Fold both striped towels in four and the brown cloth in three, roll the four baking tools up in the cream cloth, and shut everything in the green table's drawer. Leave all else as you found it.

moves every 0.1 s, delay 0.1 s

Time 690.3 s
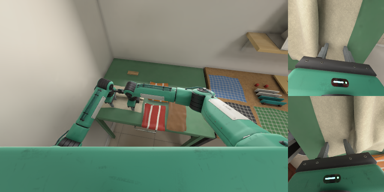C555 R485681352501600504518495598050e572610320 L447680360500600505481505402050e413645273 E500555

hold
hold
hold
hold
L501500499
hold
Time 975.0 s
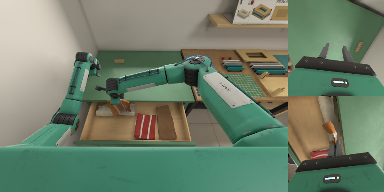C555 R460656349487596526501474597004e557577333 L418651411501591542501458591045e410628298 E500555

R501511495501500500500
R501512494
R501512494
R501512493501500500500
R501511492
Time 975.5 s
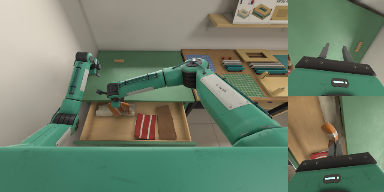C555 R460663347487595527501473596004e555580333 L418650411501591542501458591045e410628298 E500555

R501510491
R501508490
R501506488501500500500
R501505487
R501505486501500500500
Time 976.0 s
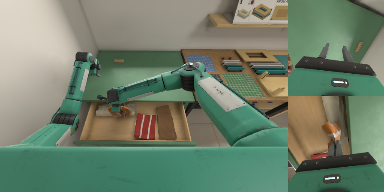C555 R459667342487595528501471596004e554583331 L418650411501591542501458591045e410628298 E500555

R501505487501500500500
R500505487
R500505487
R501505487501500500500
R501505489e497501499
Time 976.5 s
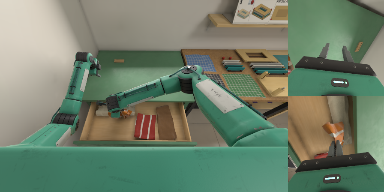C555 R459671335487595530501470595004e553587330 L418651411501591542501458591045e410628298 E500555

R501504491e497501499
R501503493
R501502494
R501500496501500500500
hold
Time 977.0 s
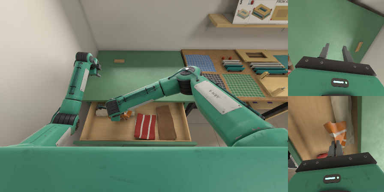C555 R459673332487594530501470595004e552588330 L418651411501591542501458591045e410628298 E500555

hold
hold
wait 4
R501500497
R501501495
R500502493
